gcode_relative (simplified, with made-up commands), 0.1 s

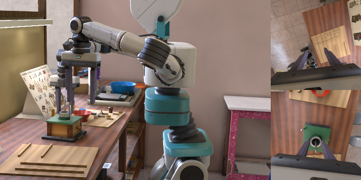R 507 -38 122, 0 0 -100, -97 23 0, 49. L 370 370 273, 0 0 -100, 97 -24 0, 75. Base. Camera 170 1712 573, 1 -98 -19, -100 -1 3

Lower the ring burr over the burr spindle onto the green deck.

T1 G91 G1 X0.9 Y-0.1 Z-1.8 A0.0 B0.0 C0.0 S35.8
